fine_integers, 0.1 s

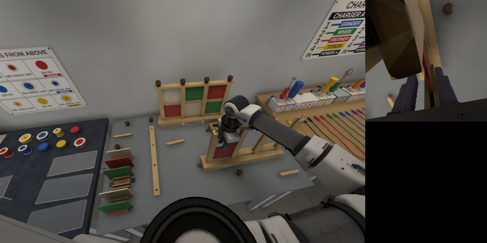R 643 -66 895, -1 0 -100, -90 -43 1, 28. Base. Head 14 48. Camera 247 19 1453, 65 16 -74, 24 -97 0
64328,-6575,89458,26541,-16720,-225,2779,0,0,0,2428,8369

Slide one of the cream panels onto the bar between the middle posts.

64343,-6580,93842,26526,-16718,-237,2779,10,-22,0,2437,8369
